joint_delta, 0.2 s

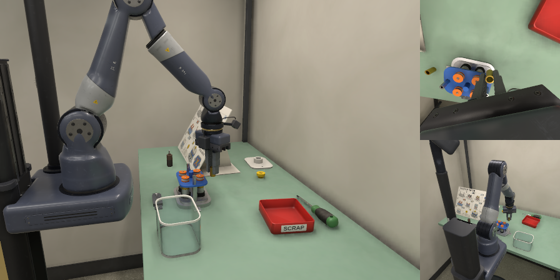R joints 1 30 107 0 43 -31, 427 -3 937, 1 0 -100, 50 -86 0, 17. Torso joints 540. Base. Camera 213 -859 1276, 23 94 -27, 97 -23 0

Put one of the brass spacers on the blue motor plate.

R507428557500519493483 B500500500
